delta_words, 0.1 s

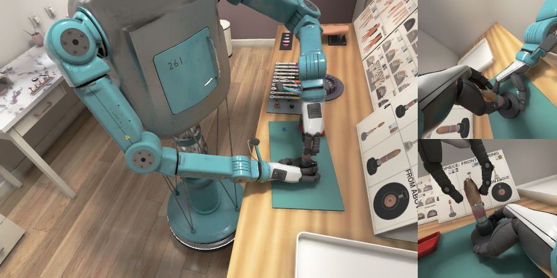R 203 698 519, 62 51 60, 73 -10 -67, 68, tips 17 13 125, 22 91 127, 5 100 125. L 207 595 517, 1 100 1, 2 -1 100, 32, tips 15 -24 124, 24 -71 125, 6 -70 125. Base. Camera 719, -10 71 69, 99 14 0

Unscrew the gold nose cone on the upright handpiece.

R down 1 near 2 tipleft 1 close 15t504531493i494490500m503480500 L right 2 up 2 cw 22 tipleft 1 open 1t500500500i500500500m500499500 B500500500
